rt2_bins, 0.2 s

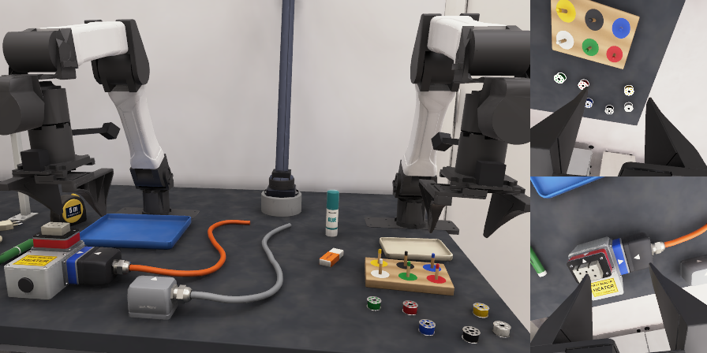R 398 -294 117, -3 3 -100, 7 100 3, 75. L 397 294 112, 1 -4 -100, 2 100 -4, 75. Camera 1026 85 327, -97 -12 -23, -12 99 0

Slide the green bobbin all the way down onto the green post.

0 128 128 128 128 128 128 0 128 128 128 128 128 128 30
